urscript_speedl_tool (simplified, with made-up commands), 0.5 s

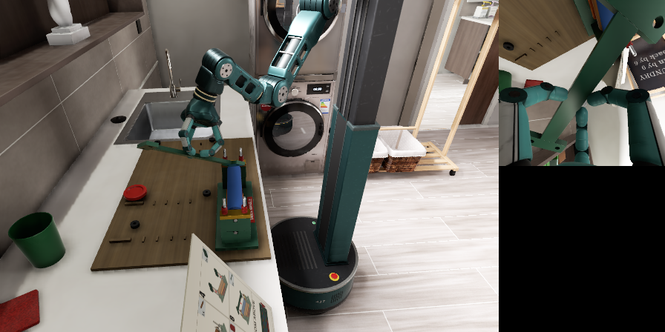R -147 414 660, -10 72 -69, 60 -51 -62, 27, tips 0 -31 137, 15 9 134, -15 8 135. Base. Camera 672, -1 56 83, 100 2 0

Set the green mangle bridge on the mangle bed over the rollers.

speedl(in_tool([0.137, 0.046, -0.013, 0.23, 0.90, -1.21]), a=5)
rq_move(234)
set_thumb([0.000, 0.000, 0.000])
set_index([0.002, -0.002, 0.002])
set_middle([0.000, 0.002, 0.002])
set_base([0.000, 0.000, 0.000])
